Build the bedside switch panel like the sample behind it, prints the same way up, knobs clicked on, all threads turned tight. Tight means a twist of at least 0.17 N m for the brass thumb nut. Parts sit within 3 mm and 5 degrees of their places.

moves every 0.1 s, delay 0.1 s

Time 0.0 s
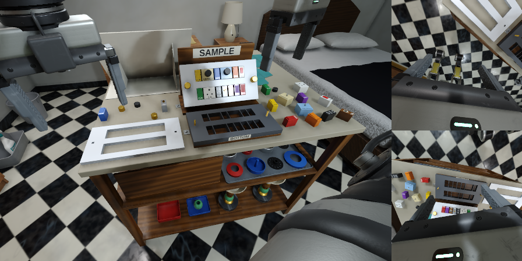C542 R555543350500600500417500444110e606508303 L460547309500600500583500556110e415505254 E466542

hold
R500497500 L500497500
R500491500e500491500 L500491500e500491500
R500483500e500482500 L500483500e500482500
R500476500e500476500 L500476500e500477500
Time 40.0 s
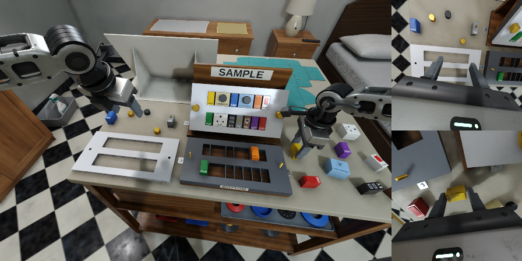C549 R590625335500600500521500598043e623540278 L458588343509594533596500473062e397533279 E492548

R500500500500500500490
R499493499500500500490
R497480498500500500490
R487468494
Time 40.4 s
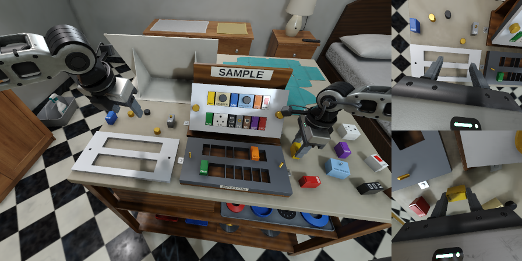C549 R590623334501600500521500598043e623540278 L458588343509594533596500473062e397533279 E492548

R473463488500499500500
R459469481500498500500e499491503
R450482477e494494511
R445493477500498500500e487498521
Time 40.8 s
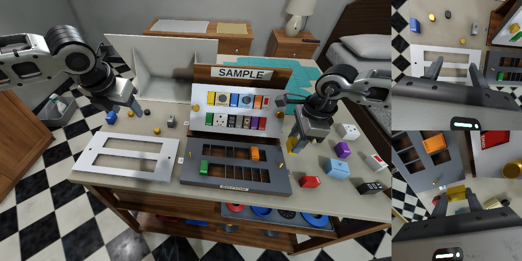C549 R577610329501600501519499598043e625537277 L458588343509594533596500473062e397533279 E492548

R443499481e480502529
R441500490499498501500e472503536
R439500498e465502540
R440500507500498501500
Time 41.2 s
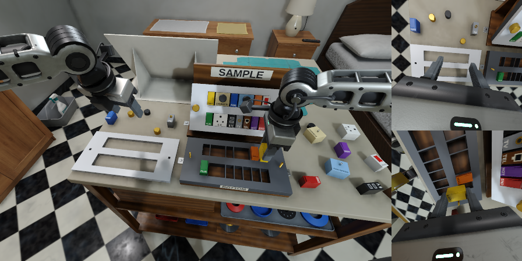C549 R552609322500600500517500599043e616537288 L458588343509594533596500473062e397533279 E492548

R441500514
R442501520500498500500
R443503523
R450505520500499501500
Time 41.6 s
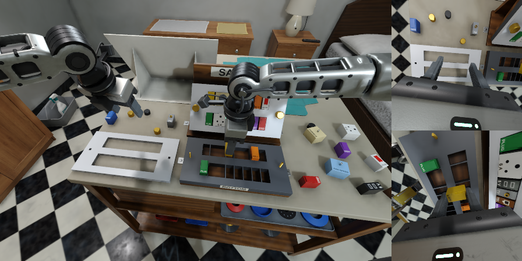C549 R527609329501600500514500599043e597538305 L458588343509594533596500473062e397533279 E492548

R464509515501499501500
R479509509
R492505504
hold
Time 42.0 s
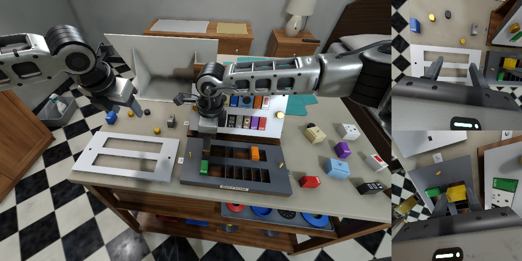C549 R514612334500600500513500599043e581541311 L458588343509594533596500473062e397533279 E492548

hold
R500500500
R500501501
R500503501
R501505501
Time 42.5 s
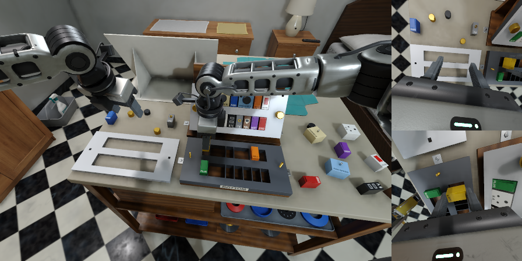C549 R514613335500600500513500599043e580542311 L458588343509594533596500473062e397533279 E492548

R501506500
R500506500
R500506500
R500506500
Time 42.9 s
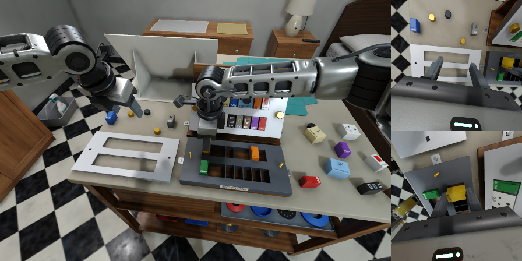C549 R514615335500600500513500599043e580543311 L458588343509594533596500473062e397533279 E492548

R500506500
R500506500
R500506500
R500506500
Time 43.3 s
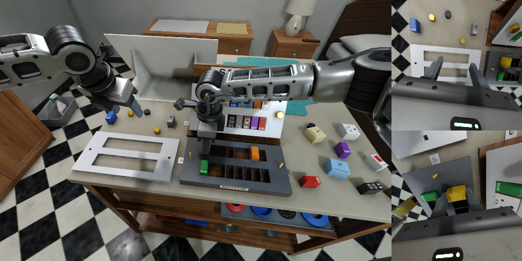C549 R514617335500600500513500599043e580544311 L458588343509594533596500473062e397533279 E492548

R500506500
R500506500
R500506500
R500506500
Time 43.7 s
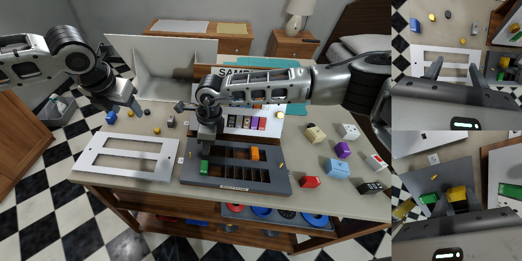C549 R514620335500600500513500599043e579545311 L458588343509594533596500473062e397533279 E492548

R500506500
R500505500
hold
hold
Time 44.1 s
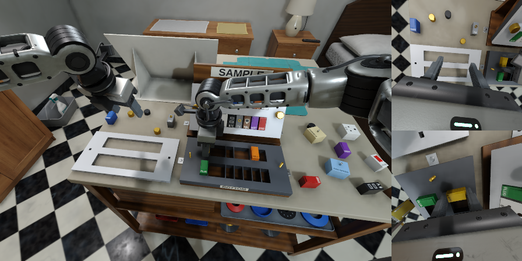C549 R514622335500600500513500599043e579547311 L458588343509594533596500473062e397533279 E492548

hold
R500500500500499500519
hold
R500500500500500500500
hold
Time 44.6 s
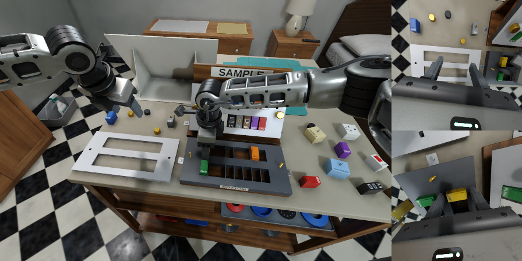C549 R514623335500600500512500599062e579547311 L458588343509594533596500473062e397533279 E492548

R501496500
R506486500
R515477498
R531477495500502500500
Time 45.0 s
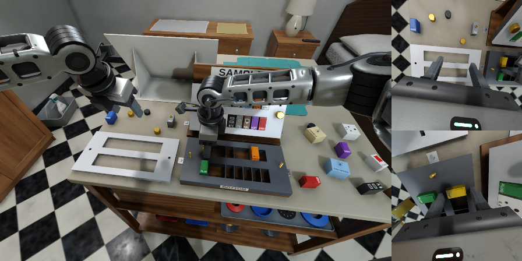C549 R516619335500600501513499599062e580545311 L458588343509594533596500473062e397533279 E492548

R546484492500503500500
R554492492500504500500e547490478
R556498491499504500500e546490474
R556500491499504500500
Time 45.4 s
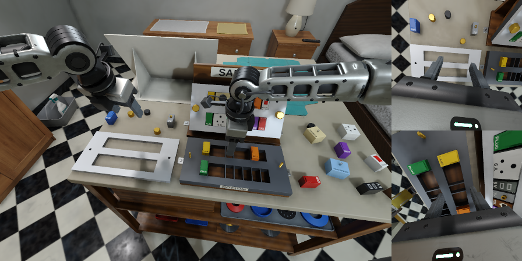C549 R535613331500600501517499598062e597541304 L458588343509594533596500473062e397533279 E492548

R557501491499504500500
R557500491500504499500
R556500491500504499500
R556500491500504500500
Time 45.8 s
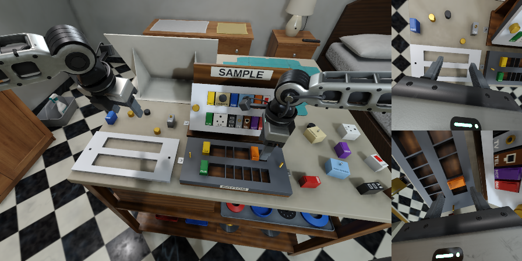C549 R559613327500600501523500597062e615538290 L458588343509594533596500473062e397533279 E492548

R556501491499504500500
R556500491499504500500
R556500491500503499500
R556500491500503499500
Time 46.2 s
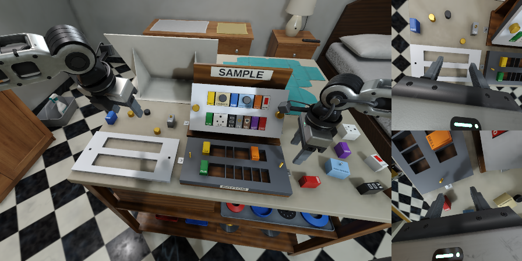C549 R583613323499600500529500596062e626537273 L458588343509594533596500473062e397533279 E492548

R556501491500504500500
R556502492500504500500
R552504492500504500500
R540508494
